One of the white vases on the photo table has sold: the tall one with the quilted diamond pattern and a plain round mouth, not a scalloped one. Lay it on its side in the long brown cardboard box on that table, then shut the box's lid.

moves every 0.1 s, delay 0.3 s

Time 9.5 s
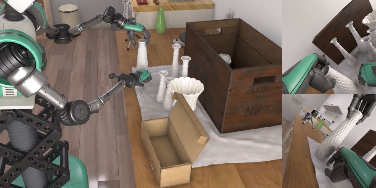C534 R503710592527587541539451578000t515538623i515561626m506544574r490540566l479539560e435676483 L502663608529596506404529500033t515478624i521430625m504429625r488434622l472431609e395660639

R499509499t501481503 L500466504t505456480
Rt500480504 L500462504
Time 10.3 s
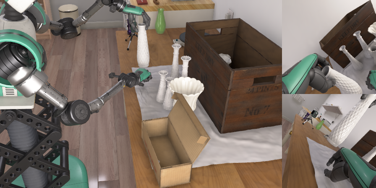C534 R503710592527587541539451578002t515536624i515561626m506544574r490540566l479539560e435676483 L501641611529595505404529500032t515477624i520430625m504430626r488437622l472435609e402653640

Rt501476503 L500498500
hold
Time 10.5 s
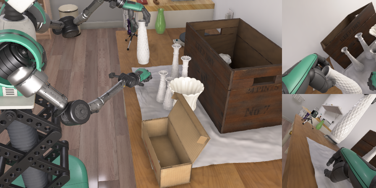C534 R503710592527587541539451578002t515535624i515561626m506544574r490540566l479539560e435676483 L502638612529596505404529500032t515477624i520430625m504430626r488437622l472435609e404651640

Rt501475503
R498508498t501470502i499505500
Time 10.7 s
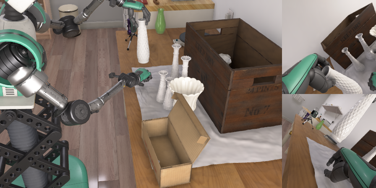C534 R503710592527587541539451578002t515535624i515561626m506544574r490540566l479539560e435676483 L502637612529596505404529500032t515477624i520430625m504430626r488437622l472435609e405650640

R498503497t502463500i500511500
R497494495t502456497i499516499
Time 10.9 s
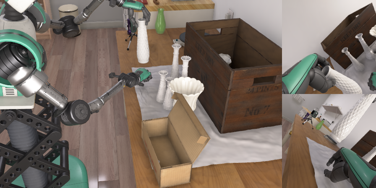C534 R503709592527587541539451578003t515535624i515561626m506544574r490540566l479539560e435676483 L501637612529596505404529500032t515477624i520430625m504430626r488437622l472435609e405650640

R495484492t503456495i500518500
R493472488t505460493i500518500
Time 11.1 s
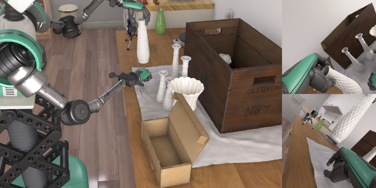C534 R503709593527587541539451578007t515532624i515563626m506544574r490540566l479539560e435676483 L502637612529596505404529500032t515477624i520430625m504430626r488437622l472435609e405650640

R491459486t506471492i500518500
R489452484t499496500i500518500
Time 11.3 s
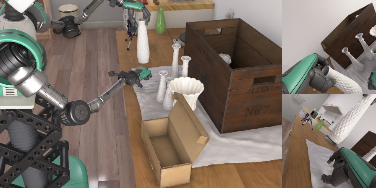C534 R503706592527587541539452578032t515512625i515573625m506544574r490540566l479539560e435676483 L502637612529596505404529500032t515477624i520430625m504430626r488437622l472435609e405650640

R487452483501500501500t498509505i500513500
R488457484503501503500t497514506
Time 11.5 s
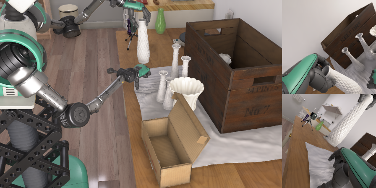C534 R502703590526588540540452579059t518489622i515582626m506544574r490540566l479539560e434677480 L502637612529596505404529500032t515477624i520430625m504430626r488437622l472435609e405650640

R490462487505503506500t497510504
R491467491507505508500
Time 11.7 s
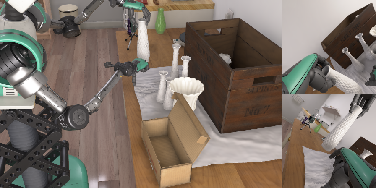C534 R499690586527588540540452578076t519480619i515597626m506544574r490540566l479539560e434677477 L502637612529596505404529500032t515477624i520430625m504430626r488437622l472435609e405650640

R493472495510507510500 Lt504456480m501516494
R493476497511508512500t499502500
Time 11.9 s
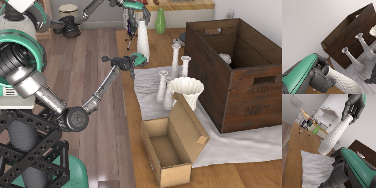C534 R497682583525587542542451576068t517489624i515599626m506544574r490540566l479539560e434677474 L502637612529596505404529500032t515477624i520430625m504430626r488437622l472435609e405650640

R494479497512508512500e495503500
R495479497512508512500e497502497
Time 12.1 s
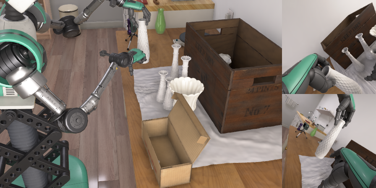C534 R495675581521586546548449572064t515492624i515599626m506544574r490540566l479539560e434677473 L502637612529596505404529500032t515477624i520430625m504430626r488437622l472435609e405650640

R496480496512508512500e496502498
R496480496512508512500e496503500
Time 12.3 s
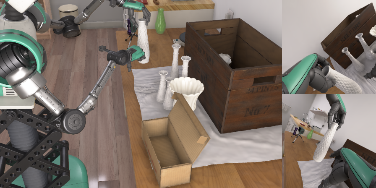C534 R493670581517583552557448564064t515493624i515599626m506544574r490540566l479539560e431679474 L502637612529596505404529500032t515477624i520430625m504430626r488437622l472435609e405650640

R496481496511508512500e497501497 L499498499
R496483495511508512500t500499500e498501496 L496497496501501500500
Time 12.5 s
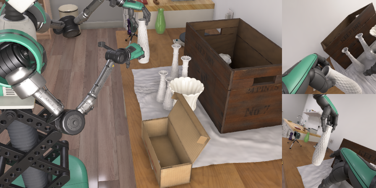C534 R492666581513580559565448556063t515493624i515599626m506544574r490540566l479539560e431679474 L502637612529596505404529500032t515477624i520430625m504430626r488437622l472435609e405650640

R497483494512508512500e495502498 L493496490501504500500
R497485493512508512500e493505500 L488496483501507500500
